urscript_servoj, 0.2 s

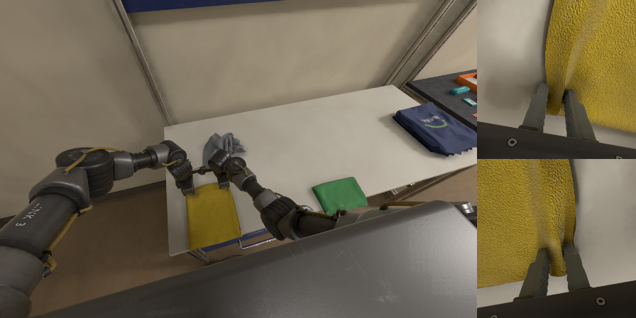R joints 23 -10 -20 66 -20 -91 -49, 515 -41 839, 0 1 -100, 100 1 0, 20. L joints 68 7 -112 63 -58 -9 59, 521 112 838, 0 0 -100, -100 -2 0, 22. Torso joints 917. Base. Head -14 54. Camera 119 -18 1603, 56 -14 -81, -25 -97 0
servoj([0.4067, -0.1734, -0.3573, 1.1449, -0.3418, -1.5816, -0.8467]) # right
rq_move(209) # right
servoj([1.1837, 0.1286, -1.9570, 1.1026, -1.0126, -0.1563, 1.0240]) # left
rq_move(205) # left
set_torso([0.917])
set_base([0.000, 0.000, 0.0000])
set_head([-0.2483, 0.9499])

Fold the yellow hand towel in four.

servoj([0.4058, -0.1724, -0.3635, 1.1354, -0.3401, -1.5825, -0.8444]) # right
rq_move(218) # right
servoj([1.1783, 0.1299, -1.9588, 1.1105, -1.0103, -0.1674, 1.0293]) # left
rq_move(214) # left
set_base([0.000, 0.000, 0.0002])
set_head([-0.2493, 0.9495])
